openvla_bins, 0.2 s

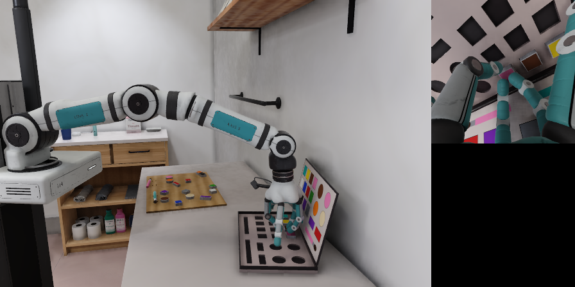R 205 248 936, 8 98 20, 100 -6 -7, 15, tips 0 -14 146, 109 -35 133, 10 13 146, -10 13 146, -113 -37 129. Base. Camera 474, -2 -98 -20

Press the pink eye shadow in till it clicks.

130 130 129 128 128 128 20 128 129 127 126 129 130 128 128 127 128 127 127 132 129 131 128 128 128
